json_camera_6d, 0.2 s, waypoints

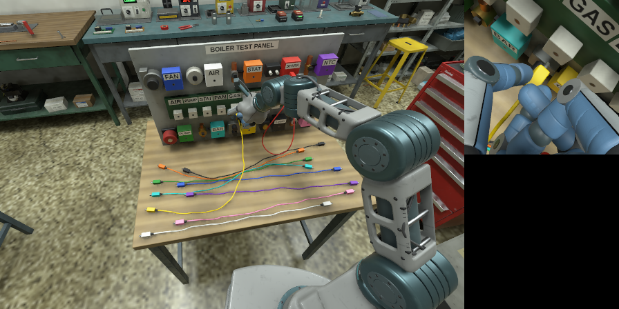R 36 -142 796, -33 9 94, 94 1 33, 0, tips 0 -26 158, -23 0 98, 0 -16 133, 1 0 149. Base. Head 9 50. Camera 697, 0 -65 -76
{"arm": {"position": [0.036, -0.142, 0.796], "rotation": [-0.019, -0.996, 0.087, 0.944, 0.011, 0.330], "gripper": 0.000, "thumb": [0.000, -0.026, 0.158], "index": [-0.023, 0.000, 0.098], "middle": [0.000, -0.016, 0.133], "ring": [0.001, 0.000, 0.149]}, "base": [0.000, 0.000, 0.000], "head": [0.155, 0.864]}

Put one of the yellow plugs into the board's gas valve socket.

{"arm": {"position": [0.035, -0.147, 0.800], "rotation": [-0.018, -0.996, 0.087, 0.944, 0.012, 0.330], "gripper": 0.000, "thumb": [0.000, 0.002, 0.144], "index": [-0.023, 0.000, 0.098], "middle": [0.000, -0.010, 0.140], "ring": [0.009, 0.000, 0.144]}, "base": [0.000, 0.000, 0.000], "head": [0.142, 0.859]}
